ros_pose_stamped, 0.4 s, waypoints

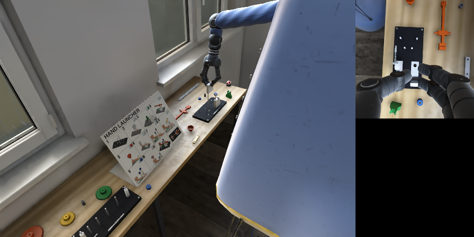R 665 -692 933, -1 26 -97, 100 -1 -1, 8, tips 0 -16 176, 15 14 178, -15 14 178. Base. Camera 8 454 1701, 50 -61 -62, -81 -58 -8
pose: {position: {x: 0.6653, y: -0.6919, z: 0.9329}, orientation: {x: -0.706, y: -0.696, z: -0.088, w: 0.096}}
gripper: {position: 0.0078}
thumb: {thumb_x: 0.0000, thumb_y: -0.0161, thumb_z: 0.1756}
index: {index_x: 0.0152, index_y: 0.0140, index_z: 0.1778}
middle: {middle_x: -0.0152, middle_y: 0.0144, middle_z: 0.1778}
base: {forward: 0.0000, left: 0.0000, turn_left: 0.000}

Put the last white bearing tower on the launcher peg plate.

pose: {position: {x: 0.6645, y: -0.6929, z: 0.8911}, orientation: {x: -0.709, y: -0.693, z: -0.088, w: 0.096}}
gripper: {position: 0.0000}
thumb: {thumb_x: 0.0000, thumb_y: 0.0060, thumb_z: 0.1650}
index: {index_x: 0.0152, index_y: -0.0046, index_z: 0.1700}
middle: {middle_x: -0.0152, middle_y: -0.0041, middle_z: 0.1700}
